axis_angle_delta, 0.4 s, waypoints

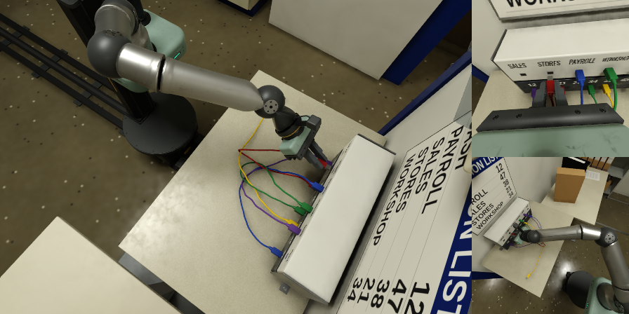R 818 -79 919, 81 2 -59, 3 -100 0, 15. Base. Camera 758 -433 1569, -19 34 -92, 84 55 3

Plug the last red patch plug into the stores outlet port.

position: 0.4 0.0 -0.1; rotation: -0.02 -0.10 -0.99 0.7; gripper: 0.0
base: 0.0 0.0 0.0
